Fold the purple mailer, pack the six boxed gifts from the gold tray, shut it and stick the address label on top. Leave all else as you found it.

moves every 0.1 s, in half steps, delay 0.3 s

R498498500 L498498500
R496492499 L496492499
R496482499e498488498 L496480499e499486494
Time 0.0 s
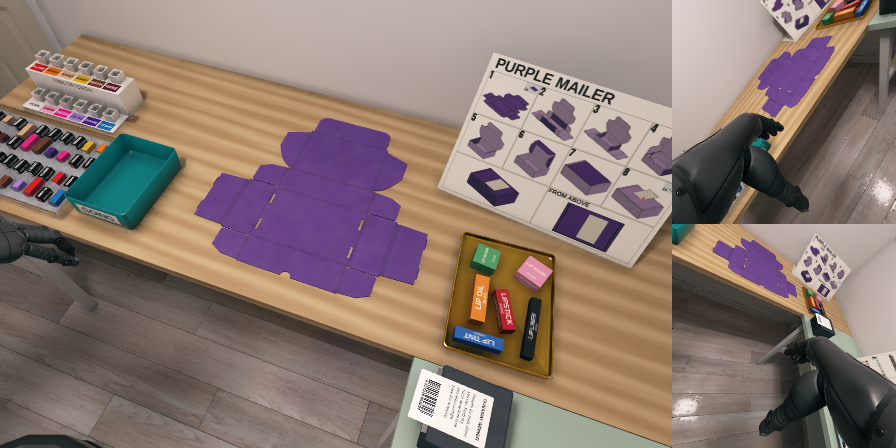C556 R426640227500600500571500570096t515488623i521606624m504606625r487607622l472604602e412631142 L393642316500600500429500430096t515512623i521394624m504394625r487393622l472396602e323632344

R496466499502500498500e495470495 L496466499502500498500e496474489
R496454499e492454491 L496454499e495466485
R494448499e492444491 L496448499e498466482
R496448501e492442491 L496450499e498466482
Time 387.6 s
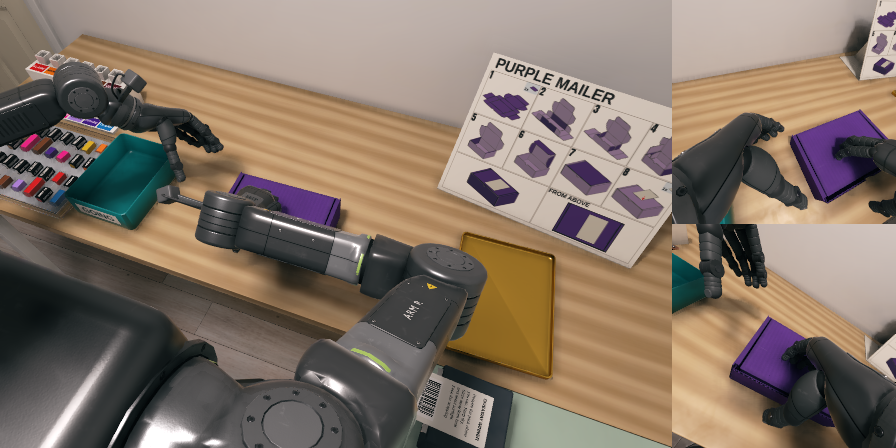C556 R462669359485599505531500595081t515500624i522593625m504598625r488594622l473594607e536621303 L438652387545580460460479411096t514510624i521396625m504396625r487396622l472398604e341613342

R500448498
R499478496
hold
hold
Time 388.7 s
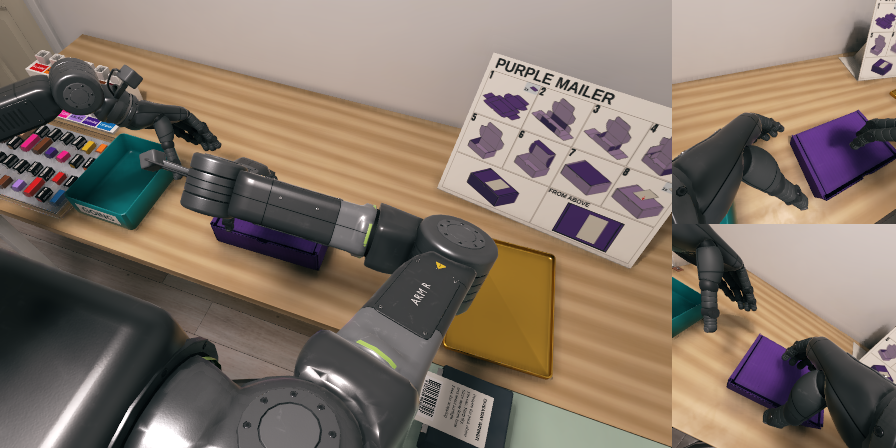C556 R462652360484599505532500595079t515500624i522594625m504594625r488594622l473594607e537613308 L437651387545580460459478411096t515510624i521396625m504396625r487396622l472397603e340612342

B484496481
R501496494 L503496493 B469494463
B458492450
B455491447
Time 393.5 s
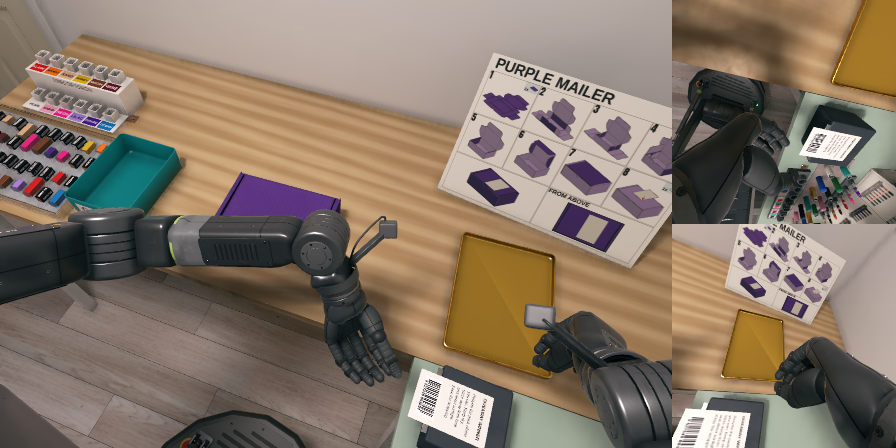C556 R573642289482598507565507576003t515538624i521556625m504556626r488558622l473560609e562582189 L524661289553529420517404476037t515479624i521427625m504427625r488427622l472425609e423629326

hold
hold
hold
hold
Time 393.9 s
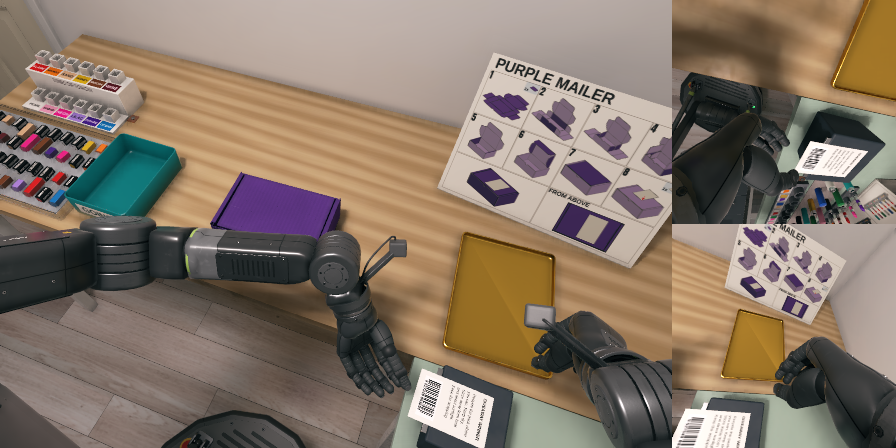C556 R573642289482598507565507576005t514537625i521556625m504557625r488558622l473560609e562582189 L528670288553529420516404476037t515479624i521427625m504427625r488427622l472425609e427630322

R496498501 L496496499
hold
L496498501
hold
hold
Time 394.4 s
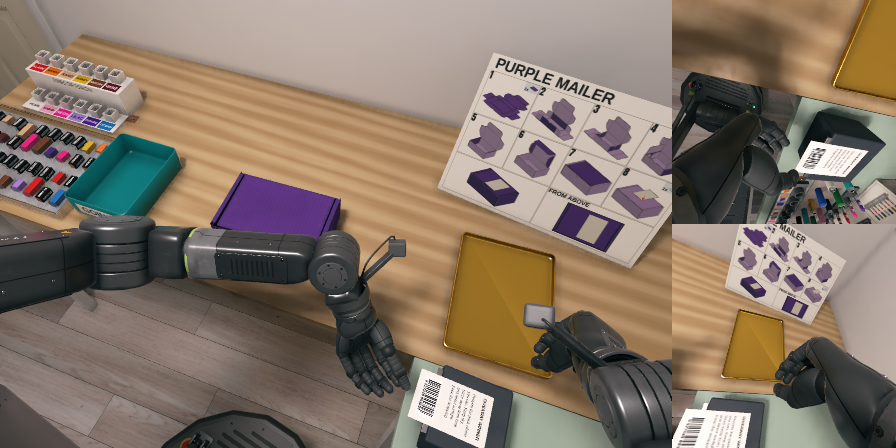C556 R573642289482598507565507576005t514537625i521556625m504557625r488558622l473560609e562582189 L528669288553530420517405475037t515479624i521427625m504427625r488427622l472425609e427630323

hold
L516502490e522488495
L535506480e541476489
L543504479e549470488
R498498498 L539500482e545470489
L523498491e527480492
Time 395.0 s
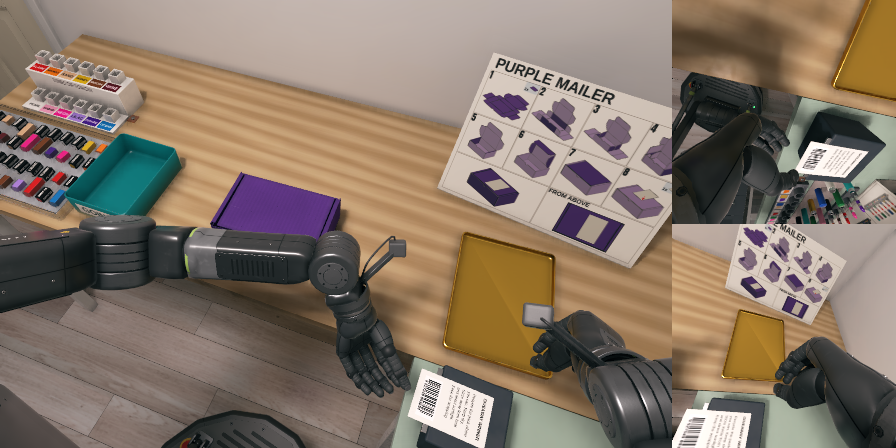C556 R573642290482598507565507576005t514537625i521556625m504557625r488558622l473560609e562583189 L529670287553530420517404476037t515479624i521427625m504427625r488427622l472425609e428629322

hold
L496498501
Lt500497500i500502500m500503500r500503500l500503500
Lt500495500i500504500m500505500r500506500l500505500
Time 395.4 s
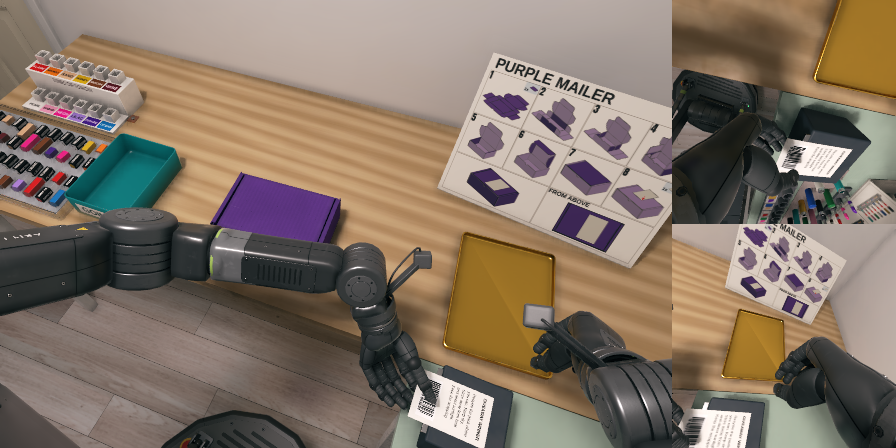C556 R573642289482598507565507576005t514537625i521556625m504557625r488558622l473560609e562582189 L537671284553530420517404475037t515479624i521427625m504427625r488427622l472425609e437624320

Li500504500m500505500
Lt500496500i500504500m500505500r500506500l500505500
Lt500496500i500504500m500505500r500506500l500505500
Lt500496500i500504500m500505500r500506500l500505500
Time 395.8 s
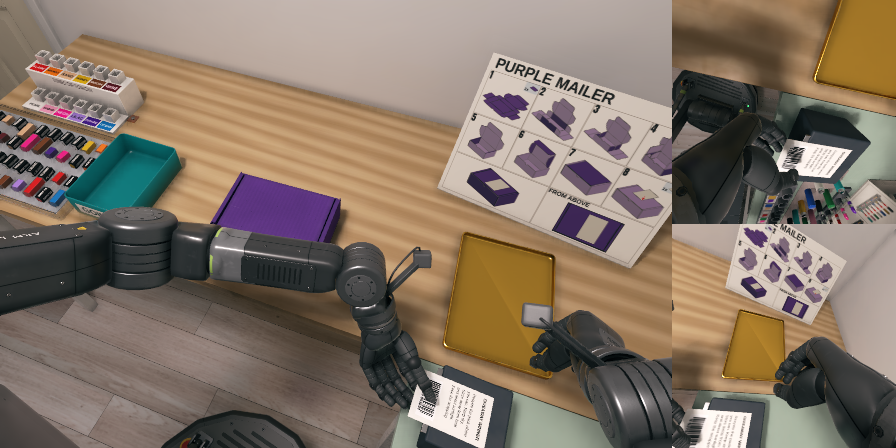C556 R573642289482598507565507576005t514537625i521556625m504557625r488558622l473560609e562582189 L537671284553530420517404475033t515477624i521429625m504430625r488430622l472427609e437624320

Lt500496500i500504500m500505500r500506500l500506500
Lt500496500i500504500m500505500r500506500l500506500
Lt500496500i500504500m500505500r500506500l500506500
Lt500496500i500504500m500505500r500506500l501506500
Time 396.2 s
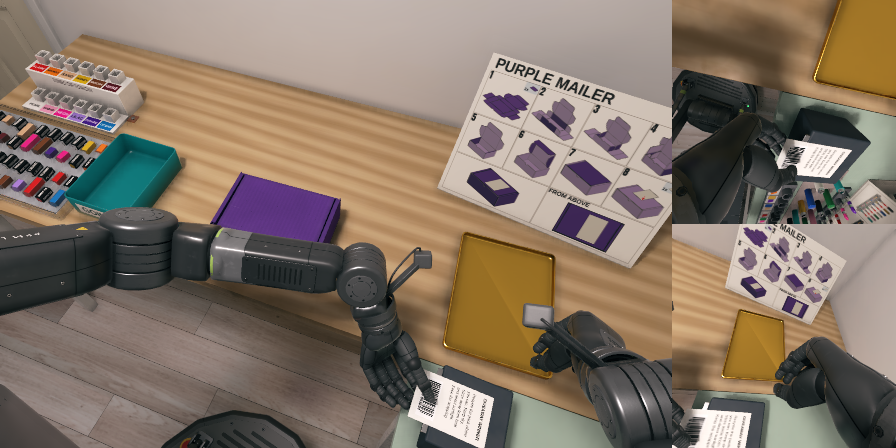C556 R573642289482598507565507576005t514537625i521556625m504557625r488558622l473560609e562582189 L537671284553530420517405475022t515472624i521434625m504436625r488437622l472433609e437624320

Lt500496500i500504500m500505500r500506500l501506500
Lt500496500i500504500m500505500l500506500
Lt499495500i500505500m500505500
Lt499495500i500505500m500505500l500503500
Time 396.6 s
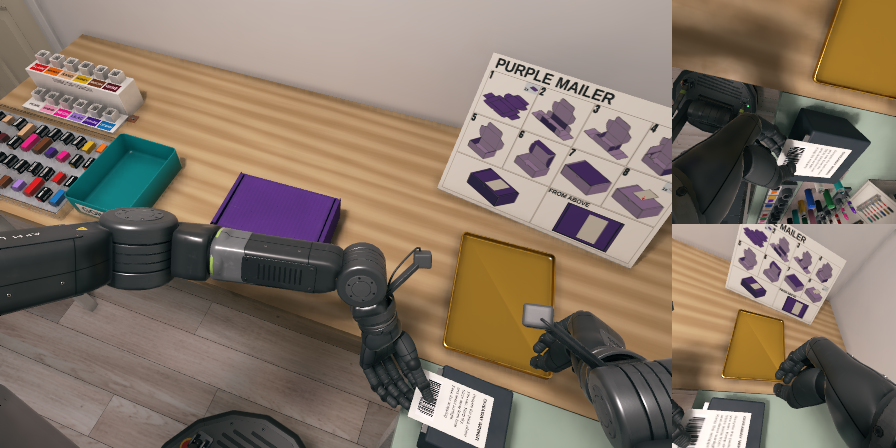C556 R573642289482598507565507576005t514537625i521556625m504557625r488558622l473560609e562582189 L537671284553530420517405475012t515467624i521439625m504442625r488445622l472441609e437624320

Lt500495500i500505500
Lt500498500i500505500
Lt501495498i500502499m500502499r500504500l500503500
Lt501488496i499504498m500504498
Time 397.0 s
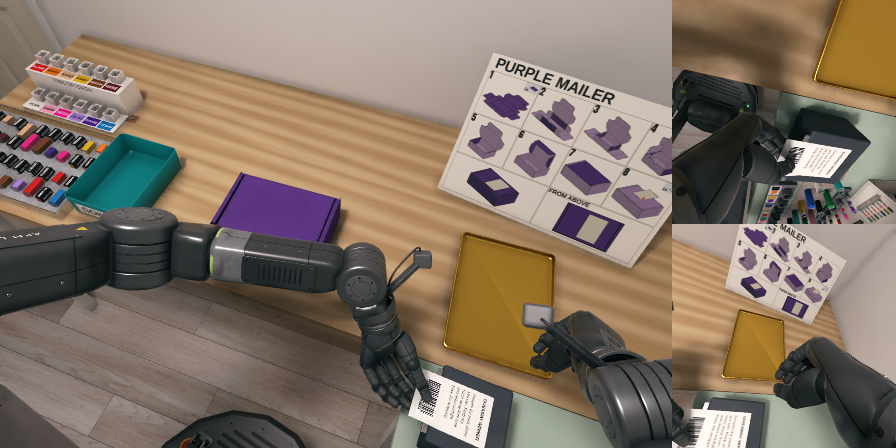C556 R573642289482598507565507576005t514537625i521556625m504557625r488558622l473560609e562582189 L537671284553530420517405475001t515462625i521444625m504448626r488449622l472447609e437624320

Lt502481492i499507496m501506497
Lt502481492i499508496m501506497
L494496501t502481492i500508496m501507496l500501500
L483492508t502482493e490494519
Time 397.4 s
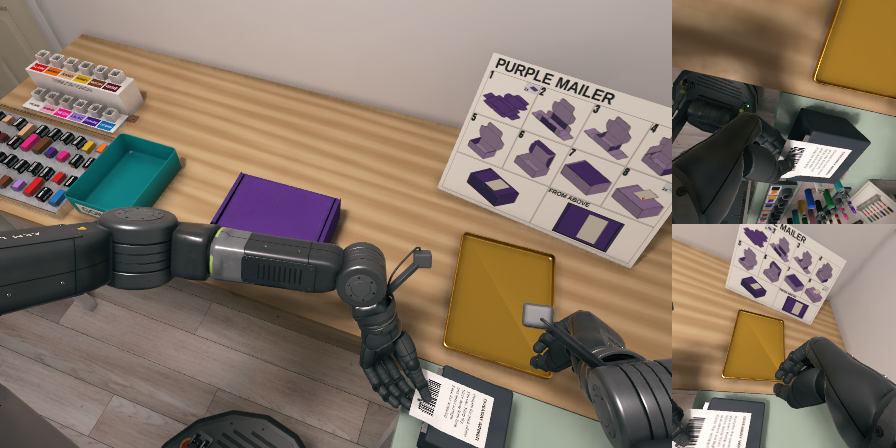C556 R573642289482598507565507576005t514537625i521556625m504557625r488558622l473560609e562582189 L537671284553530420517404475000t515461624i521447625m504448626r487451622l472449610e437624320

L470488514m500508496e479486535
L461482518t501483493i499509496e473478545
L466470515m500507497e478472541
L479454508e490470531
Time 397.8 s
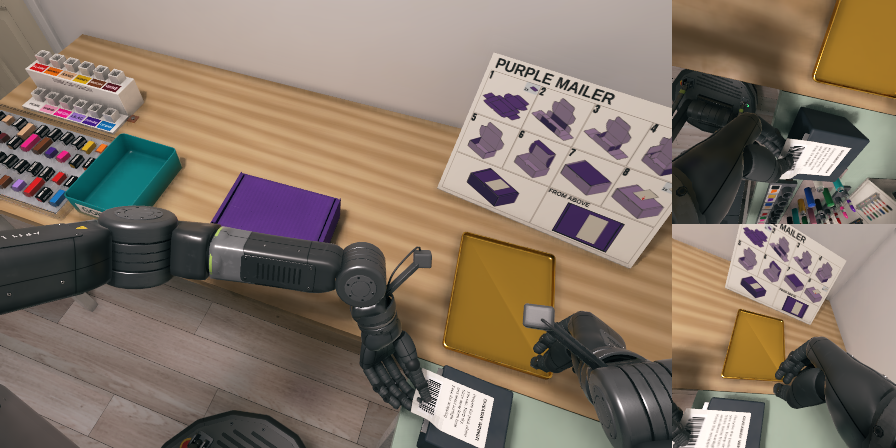C556 R573642289482598507565507576005t514537625i521556625m504557625r488558622l473560609e562582189 L537670284553529420516404476000t516459624i521448624m504449626r487453622l472451610e436623322

L492434502e499468523
L500416498e505462522
L500412498
L496440499
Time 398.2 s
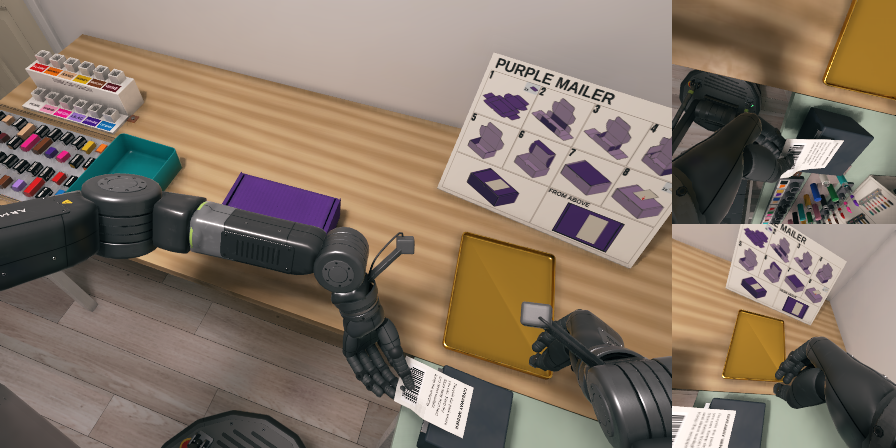C556 R572642290482598507565507576005t514537625i521556625m504557625r488558622l473560609e562582189 L530664287553530421517405475000t516458624i521447624m504449626r488453622l472451610e431618331

L496478499
hold
hold
L482496520498484500500
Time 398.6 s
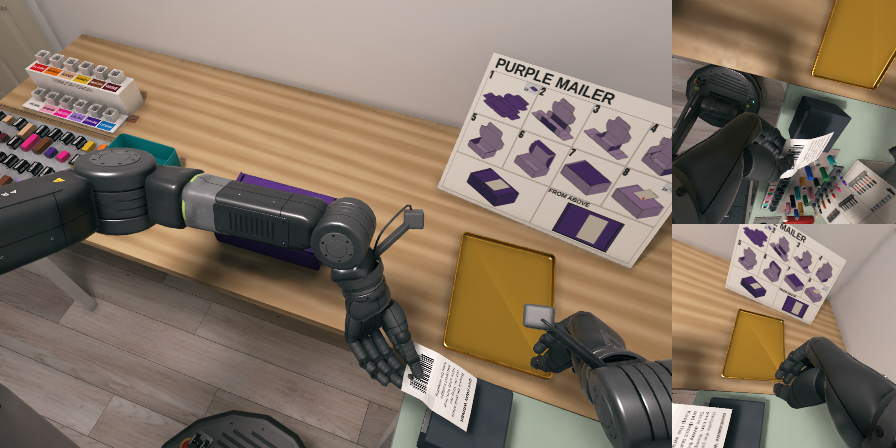C556 R573642289482598507565507576005t514537625i521556625m504557625r488558622l473560609e562582189 L530648287553530421517405475000t516458624i521447624m504449626r488453622l472451610e431611335

L464496542498468500500
L454496553500464502500t500483493m501507496
L453496551500464502500
L457498548498464502500
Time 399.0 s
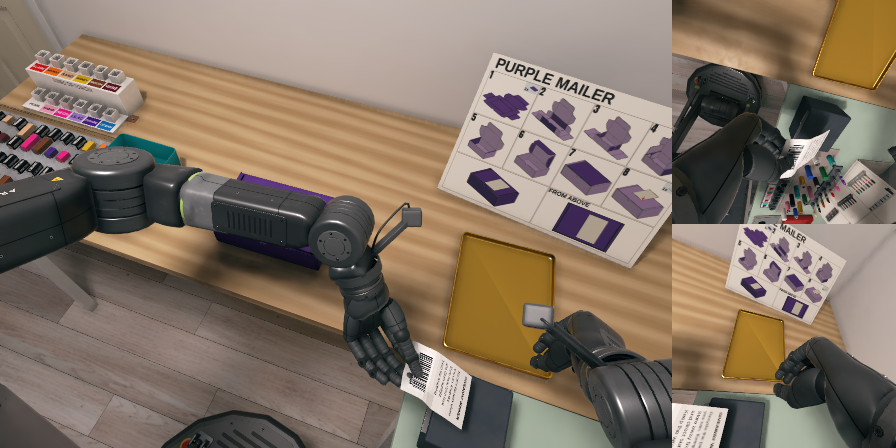C556 R573642289482598507565507576005t514537625i521556625m504557625r488558622l473560609e562582189 L529648288556530423518404477000t516458624i521447624m504449626r488453622l472451610e429611336

R495498503 L458498546498464502500e447498521
R476502523498500500500 L462496543500468502500
R455504548498496500500 L467494538500472502500e459526498
R440504564 L469496537498472502500e461594453
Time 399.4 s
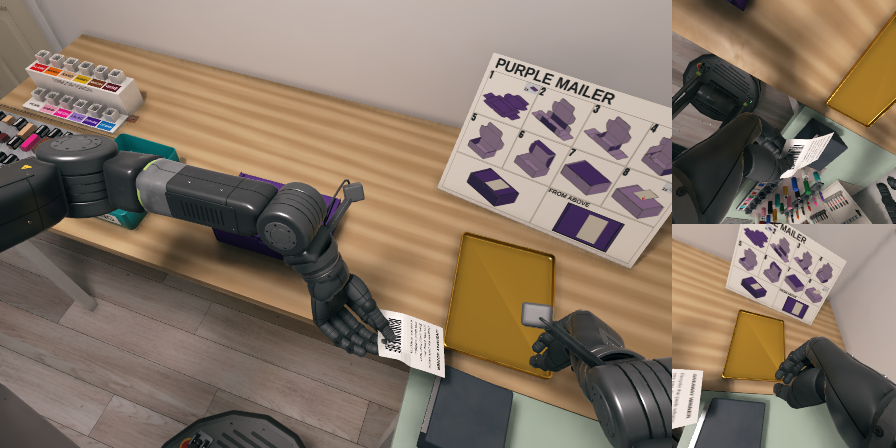C556 R572642290482598507565507576005t514537625i521556625m504557625r488558622l473560609e562582189 L520648300575530441525405483000t516458624i521447624m504449625r488453622l472451610e415612342

R432506574498496500500 L464500544498466502500e465634413
R428508576498494500500 L459502547500462502500e475624399
R426508577498494500500 L457502550500462502500e485598399
R428506576498494500500 L459500549498462502500e494576405
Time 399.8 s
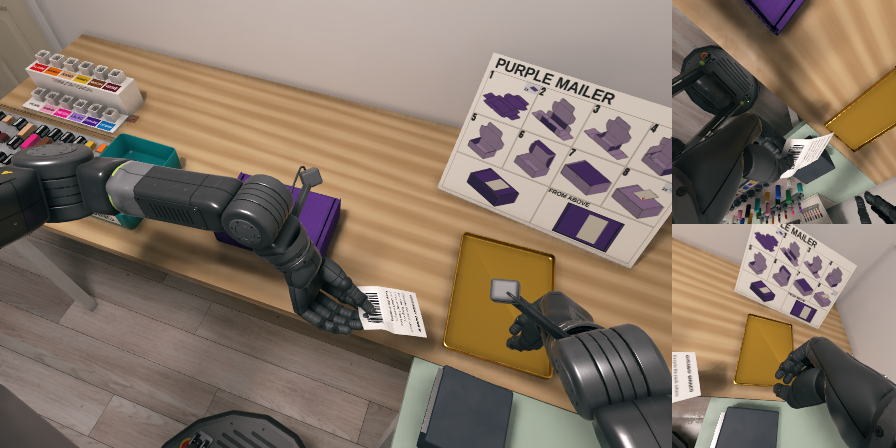C556 R565643298482598505564508577005t514537625i521556625m504557625r488558622l473560609e564586198 L514647309586532459530405490000t516458624i521447624m504449625r488453622l472451610e405621341

R429506578498494500500 L459502549498462502500e501558416
R429508578500494500500 L459504549500462502500t499484494i499509497e503546426
R427506579500494500500e483518594 L458504552500462502500e506534431
R427506579498494500500e477514595 L458502554501462504500e509526437
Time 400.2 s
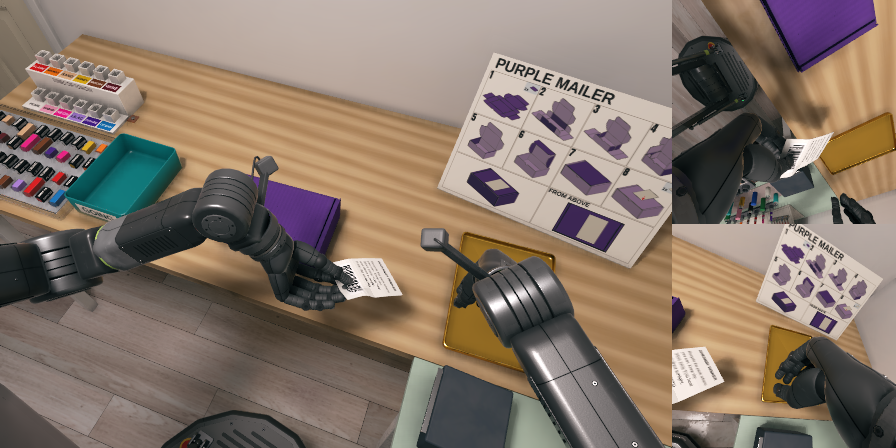C556 R549645314481598503560510579005t514537625i521556625m504557625r488558622l473560609e565593217 L505648321593533484533406499000t516458624i521447624m504449625r488453622l472451610e401642320

R428506576498494500500e470514592 L458504554501464504500e513520444
R428508576500494500500e464514591 L460506553500464502500e516518448
R428508576500494500500 L460506553500462502500e518514451
R426506577500494500500 L460506553500462502500e522510457
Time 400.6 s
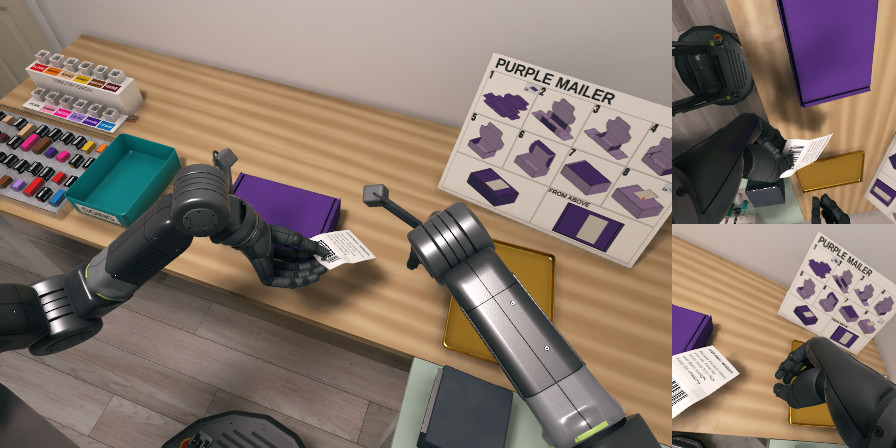C556 R534647331480598501556511582005t514537625i521557625m504557625r488558622l473560609e561598238 L496649334593535510534406509000t515458624i521447625m504449625r488453622l472451610e402650306

R426506577498494500500 L460506553498464502500e526506460
R428506576 L460510551498464502500e527502464
R428508576500496500500 L463514549501466504500e524500468
R428508576500494500500 L468526542500474502500e511502475
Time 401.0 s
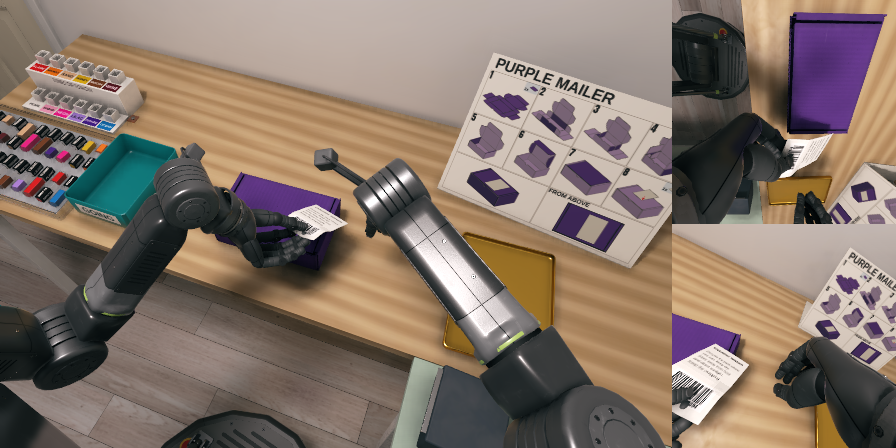C556 R518649348480598498552512584005t514537625i521557625m504557625r488558622l473560609e552600257 L487650347586537535532407518000t515458624i521447625m504449625r488453622l472451610e405653296

R426506577500494500500 L474544534500486500500e485506489
R441504559500496500500 L482544522e472508502
R468502531 L489524508
hold
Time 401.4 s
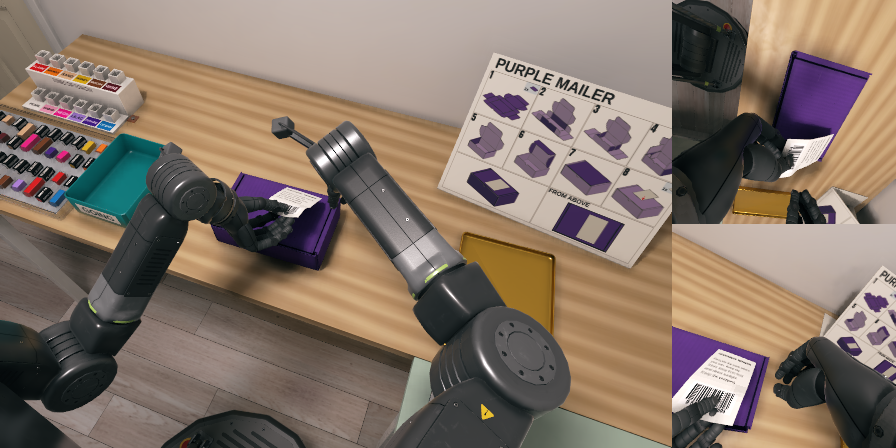C556 R503652365479598496549514586005t514537625i521557625m504557625r488558622l473560609e537601275 L479655358575539553529408526000t515458624i521447625m504449625r488453622l472451610e410654289

R504498497502500500500
R503498495
hold
hold
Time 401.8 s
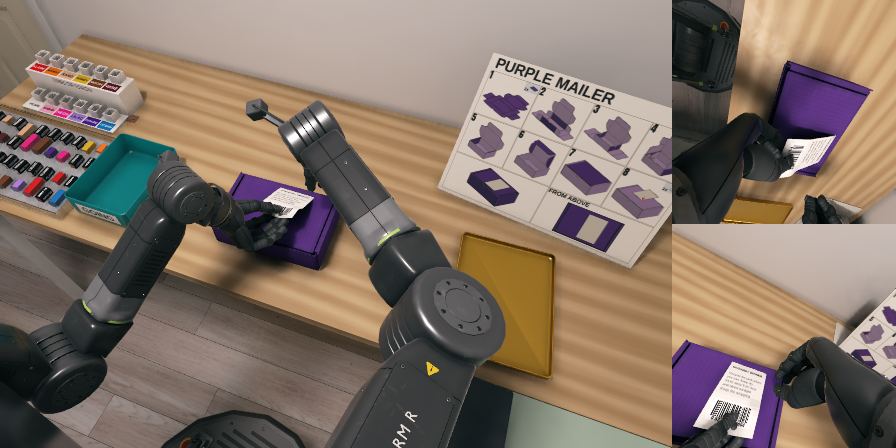C556 R494652373479598495547515587005t514537625i521557625m504557625r488558622l473560609e528600282 L476661361574538555528408527000t515458624i521447625m504449625r488453622l472451610e406655289

L500498500
hold
hold
hold
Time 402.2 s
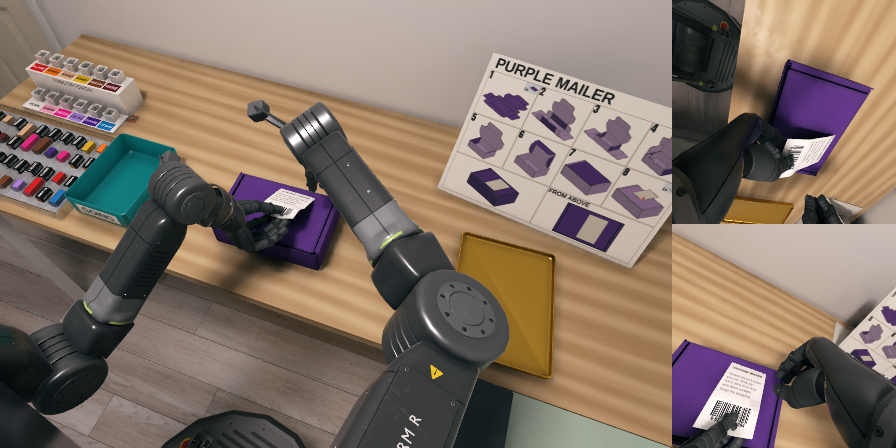C556 R495652373479598495547514587005t514537625i521557625m504557625r488558622l473560609e528601282 L476661361574538555528408527000t515458624i521447625m504449625r488453622l472451610e406655289

R468512511 L500502498506498501500
R437526521 L500508498512496499500
R425532524e438506534 L498510498514496497500
R439526521e449492529 L496508501511496496500
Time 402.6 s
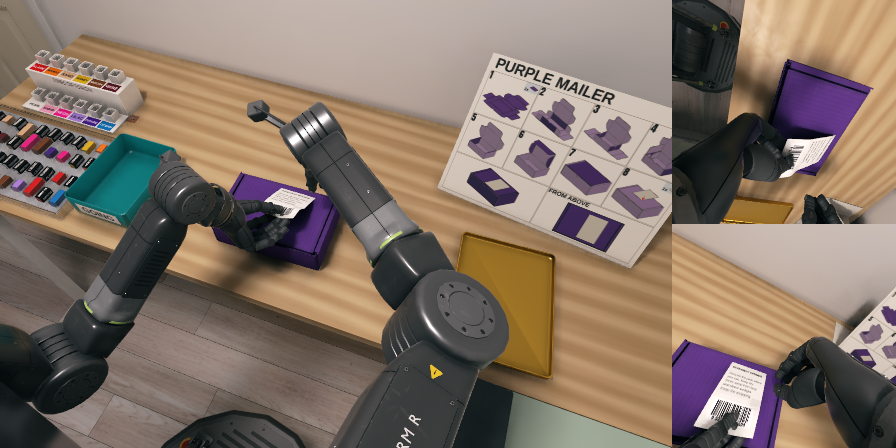C556 R495653373479598496547514587005t514537625i521557625m504557625r488558622l473560609e529601282 L477661361574538555528408526000t515458624i521447625m504449625r488453622l472451610e406655289

R462526512e463496520 L498504498e497502484
R485530505e479508506
R496534499
R500534498
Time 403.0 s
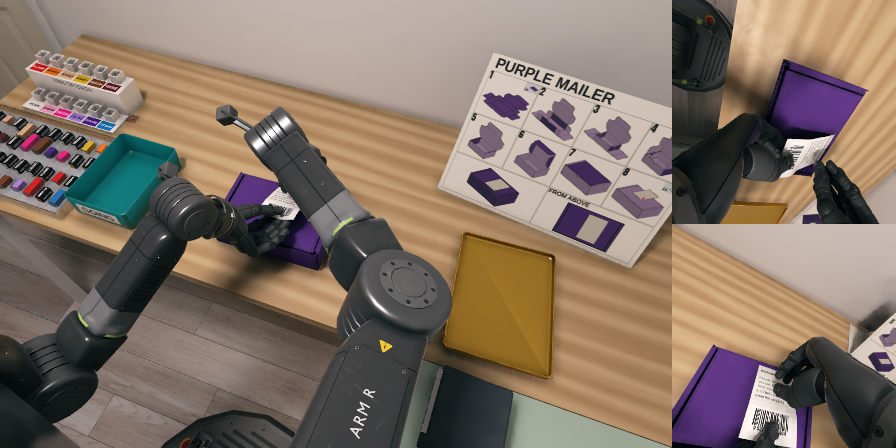C556 R480660378479598495547514587005t515537625i521557625m504557625r488558622l473560609e517601288 L476663362573532560526405519000t515458624i521447625m504449625r488453622l472451610e403656285

R500534498
R500532498 Lt499488495i499508497m501506497
R500520498 Lt499496499i500503499m500502499
L500496498502500500500t500501500i500500499m500499500r500499500
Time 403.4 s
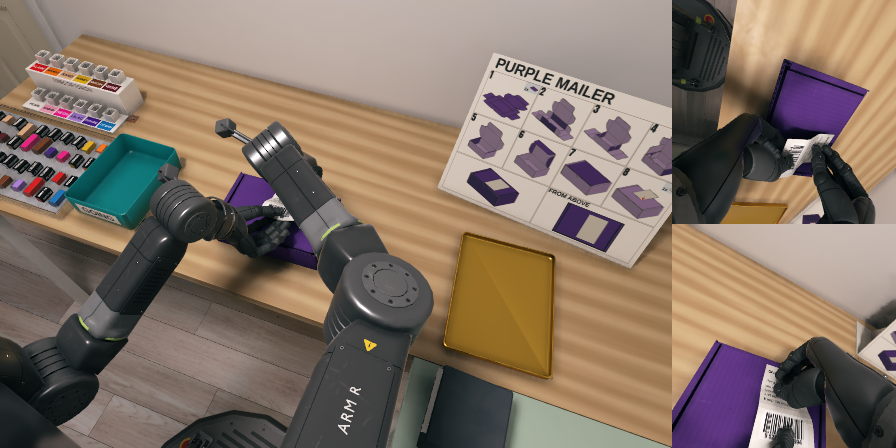C556 R480667378479598495547514587005t515537625i521557625m504557625r488558622l473560609e513604289 L476663362573532561526405519000t515458624i521447625m504449625r488453622l472451610e404656284

Rm499504503 Lt500501500i500499500m500498500r500498500l500498500
Ri500502501m499505503r499503501 Lt500502500i500498500m500497500r500497500l500497500
Rr499504502 L500500500t499502500i500498500m500497500r500497500l500496500
Ri501503501m500506503 Lt499506500i500494500m500493500r500493500l499493500
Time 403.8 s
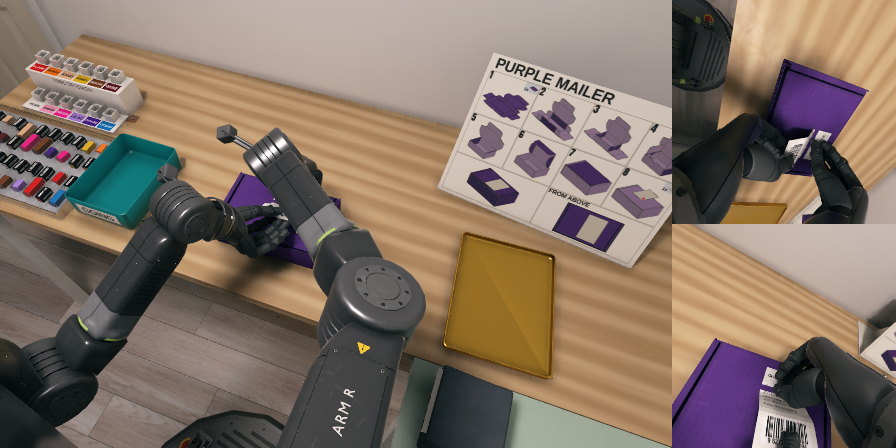C556 R480669379480598496547513587003t514537625i521555625m504554624r488555621l473560609e512605288 L476663362573531561526405518000t516460624i521446625m504449625r488452622l472451610e404656284

Rm500507504 Lt500510500i500488500m500488500r500488500l501488500
Rr500504502 Li500487500m500490500l500488500
Ri500504501m500508504r500505502 Li500489499r500492500
Lt500502500i501493500r500495500l500495500
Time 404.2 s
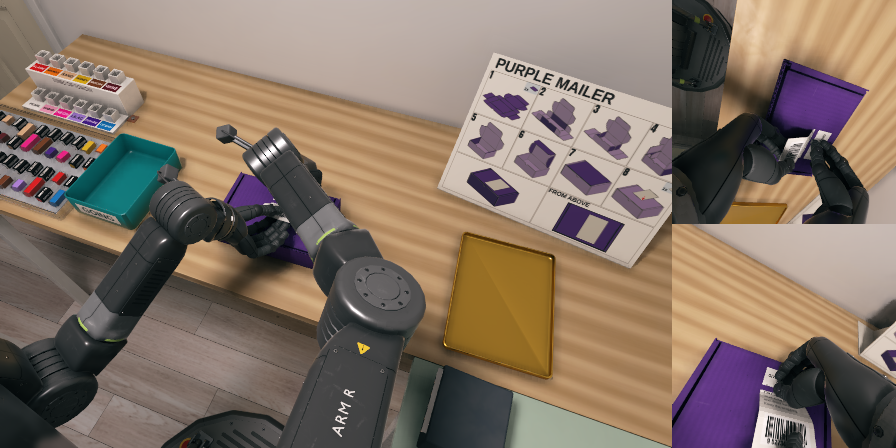C556 R479669379480598496547513587003t514537625i521555625m504554624r487556621l473560609e512605288 L476663361573531561526405518006t515464624i521442625m504443625r488447622l472445609e404656284

Rm500509504 Li501499500
Rr499505502 L498498498i500505501r500498500
Rm499509504 L493498487
Rr499505502 L491500475
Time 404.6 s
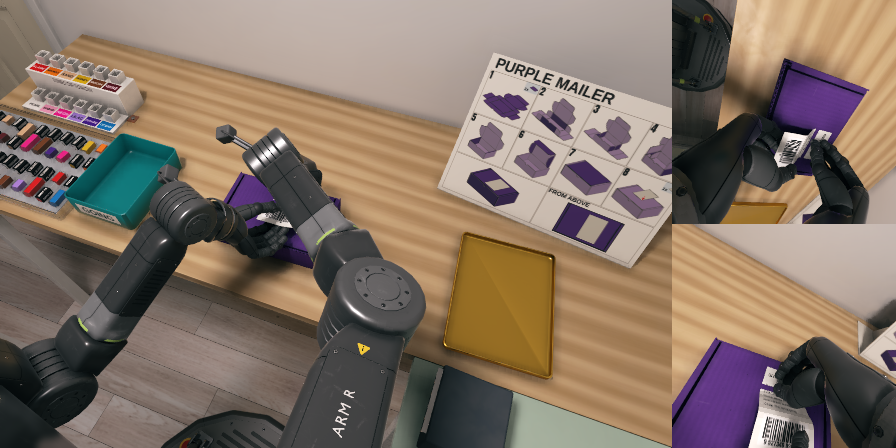C556 R479669379480598496547513587004t514537625i521557625m504555624r488556621l473560609e512605288 L476663361573531561526405518024t515471624i521429625m504435625r488436622l472434609e404656284

Rm499510505 L489500468i500502500
L489498468
Rm500510505r500505502 L489498468
R501510496m500511505r500505502 L486498470t500503500i500498500m500497500r500497500l500497500
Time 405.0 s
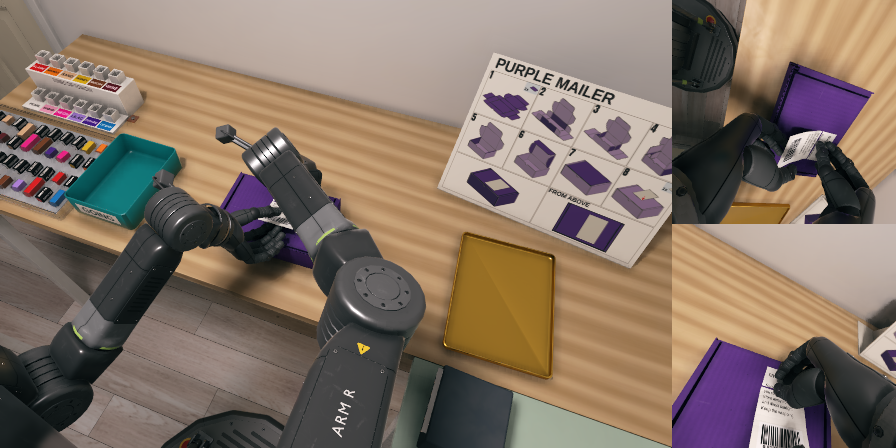C556 R479669379480598496547513587004t515537625i521557625m504555624r487557621l473560609e512605288 L475663358573531561526405518021t515471624i521434626m504435625r487435622l472433609e403657282

R501492496 L462490485t500508500i500493500m500492500r500492500l500492500
R501472496i500501500 L433482504t500503500i500498500m500498500r500497500l500497500e453504502
R501468494i500498500r499500500 L420476511t500506500i500494500m500495500r500494500l500494500e445502510
R495476485i500498499m500496498r500497499 L417474511t500502500i500498500m500499500r500499500l500498500e446500507
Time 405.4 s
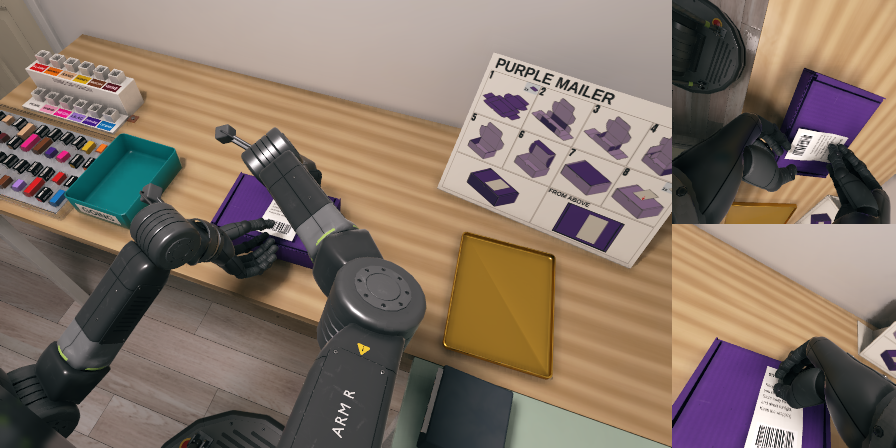C556 R479669378480598496547513587006t515537625i521559626m504557625r488559622l473560609e512605288 L471662351573531561526405518023t515472624i521434626m504434625r487434622l472432610e400657275

R489488468m500492497r500496499 L418476509t500507500i500492500m500492500r500493500l500493500e452498504
R487496456m500492497r501497499 L420476507t500501500i500499500m500498500r500499500l500499500e451498502
R488504464 L422474506t500506500i500494500m500494500r500494500l500494500e452496504
R494514479m500498499 L426476507t500510500i500491500m500491500r500491500l500491500e454494504
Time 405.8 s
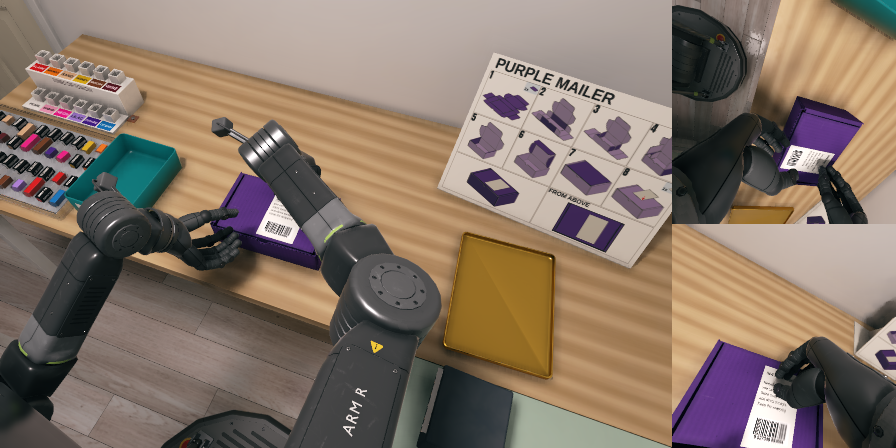C556 R479664376480598496547514587009t515537625i521557625m504563628r487560623l473560609e515604288 L454657353573532561526405519035t515478624i521428626m504429625r487428622l472426610e389658275

R498528490 L452484506t500515500i500485500m500485500r500486500l500485499
R499536496 Lt500518500i500483500m500483500r500484500l500485497
R502526498 Li500487500m500487500r500487499l500489497
R502506498 Lt500508500
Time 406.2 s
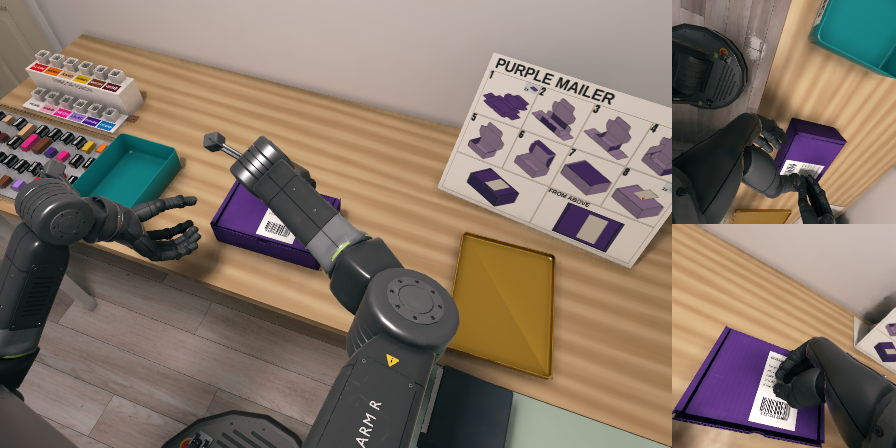C556 R477666370480598496547514587006t515537625i521557625m504557626r488558622l473560609e520606285 L438653355573532561526405518052t515486625i521420626m504420625r487419622l472416610e379657276

R501486496
R501468496m500503502e511480504
R500464492
R496478482m500501500
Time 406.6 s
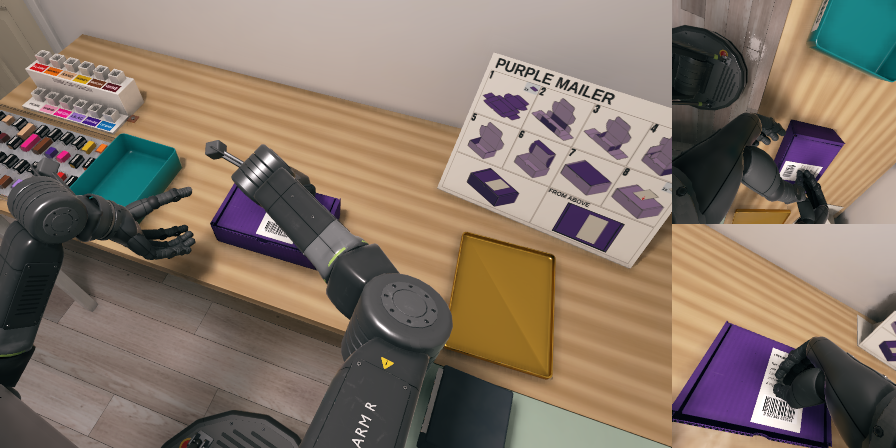C556 R476669370480598495547514587005t515537625i521557625m504555624r488557621l473560609e518608285 L437652355573531561526405518083t515502625i521404626m504404626r487404621l472405607e378657276

R489490468m500500499
R487496458
R489504466
R495514478
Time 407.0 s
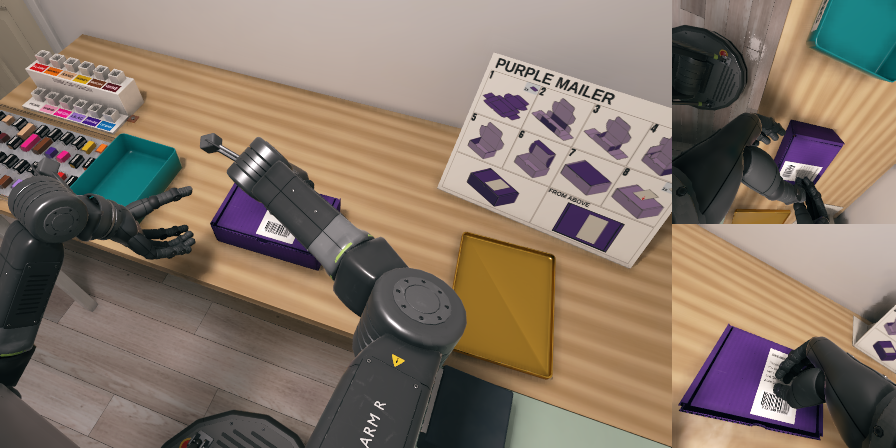C556 R476664367480598496547514587006t515537625i521557625m504558626r488557622l473560609e521605284 L437652355573531561526405518083t515502625i521404626m504404625r487404621l472405607e378657276

R498528490
R499536496
R500526498
R502504498 L500498498
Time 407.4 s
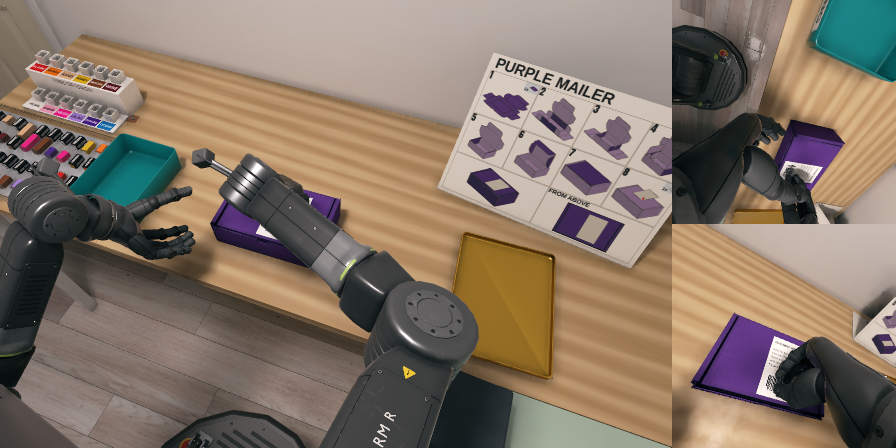C556 R474666361479598496547514587006t515537625i521557625m504557625r488557622l473560609e524607282 L437652355573531561526405518083t515502625i521404626m504404625r487404621l472405607e378657276

R501470496m500501502e509482504
R505440497t500497500i500502501m500504502r499504500l500503500e517466505
R517436494t500495499i500505500m500505500r500505500l500505500
R532458487t500498499i500502500m500502499r500502500l500502500
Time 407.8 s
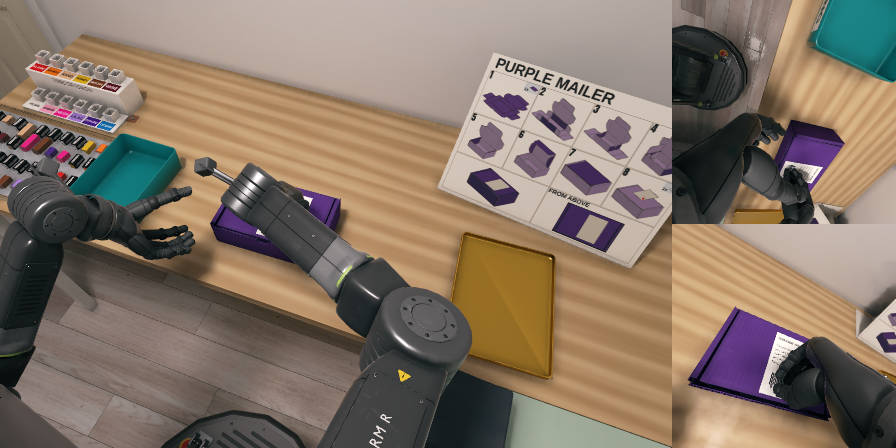C556 R474669361480598495547514587005t515537625i521557625m504557624r488557622l473560609e523609281 L437652355573531561526405518083t515502625i521404626m504404625r487404621l472405607e378657276

R545472482t500494500i500506500m500506500r500506500l500505500
R553478479t500497500i500502500m500502500r500502500l500502500
R555480478t500492500i500507500m500508500r500508500l500507500 L502498498
R555480478t501498500i500502500m500502500r500502500l500502500
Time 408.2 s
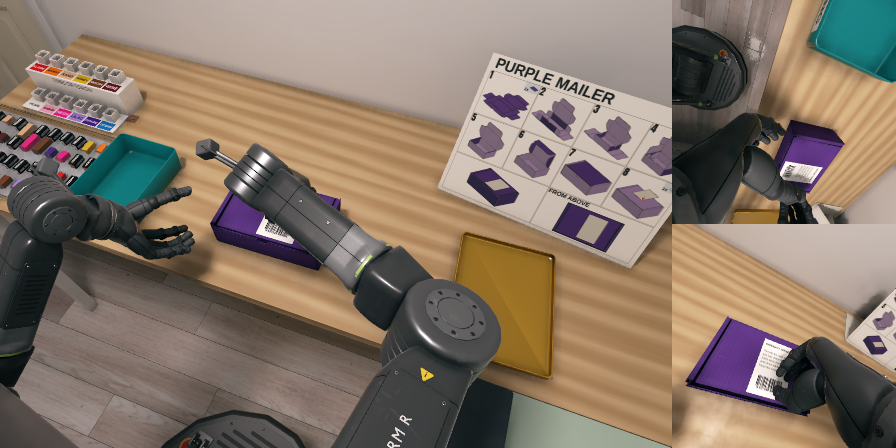C556 R478658360480598496547514587012t515534624i521560625m504560625r488561622l473563609e528603281 L437652355573531561526405518083t515502625i521404626m504404625r487404621l472405607e377657276

R555480478t501493500i500507500m500507500r500507500l500507500e542482469
R555480478t500498500i500502500m500502500r500502500l500502500
R555480478t500492500i500507500m500507500r500507500l500507500
R555480478t500498500i500502500m500502500r500502500l500502500
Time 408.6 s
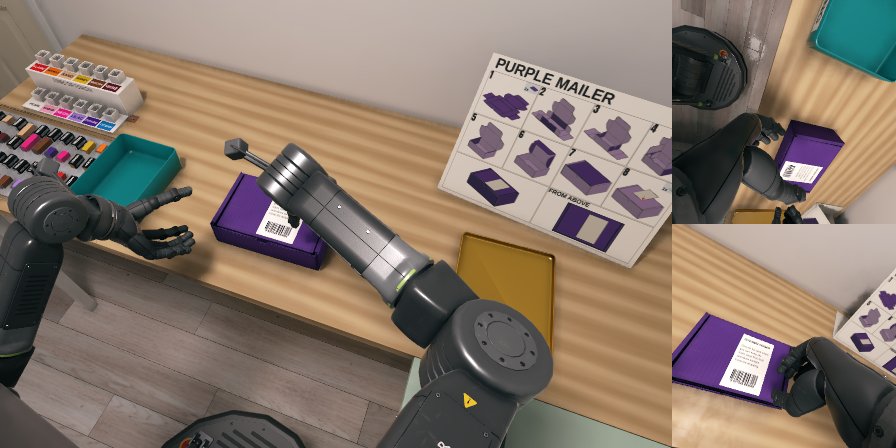C556 R490654355479598496547514587024t515528624i521566625m504567625r488567622l473569609e537602275 L437652355573531561526405518083t515502625i521404626m504404625r487404621l472405607e377657276

R555480478t500493500i500507500m500507500r500507500l500507500
R549480481t500490500i500510500m500510500r500510500l500508500
R532488487t500484500i500515500m500515500r500513500l500515499
Rt500482500i500517500m500517500r500516500l500513499
